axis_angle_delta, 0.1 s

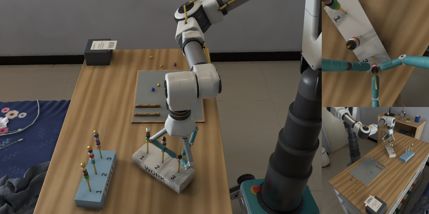R 459 149 889, -1 0 -100, -97 26 1, 22, tips 0 -18 167, 15 9 168, -15 8 168. Base. Camera 552 836 1729, -4 -75 -66, -100 9 -4

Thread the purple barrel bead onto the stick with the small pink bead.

position: 0.0 0.0 0.1; gripper: 2.4; thumb: 0.0 -0.1 0.1; index: 0.1 0.0 0.0; middle: -0.1 0.1 0.0
